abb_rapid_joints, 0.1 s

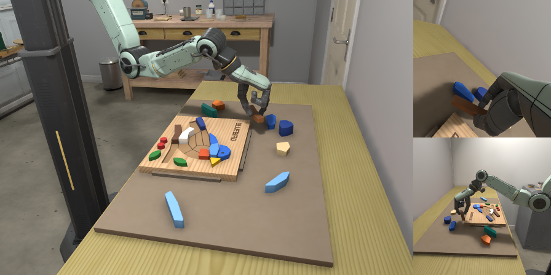R joints 40 20 93 21 -79 -32, 601 -321 88, 5 -1 -100, 99 -10 5, 6, tips 20 39 148, 21 74 150, 8 54 76, -14 52 67. Torso joints 730. Base. Camera 390 -1269 509, 5 88 -47, 100 -7 -4
MoveAbsJ [40.1,20.0,92.8,21.1,-78.8,-32.0], vmax, fine, tool0;
g_MoveTo 5.7;
Set_thumb [19.8,39.0,148.2];
Set_index [21.2,73.7,149.9];
Set_middle [8.4,53.9,76.0];
Set_ring [-14.3,52.1,67.4];
Set_torso [729.5];
Set_base [0.0,0.0,0.0];

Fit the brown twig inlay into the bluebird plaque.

MoveAbsJ [42.7,21.3,90.8,27.1,-82.7,-41.6], vmax, fine, tool0;
g_MoveTo 0.0;
Set_thumb [20.7,48.4,145.5];
Set_index [22.8,63.9,147.0];
Set_middle [8.4,53.2,76.4];
Set_ring [-14.3,52.2,67.4];
Set_base [0.1,0.0,0.0];
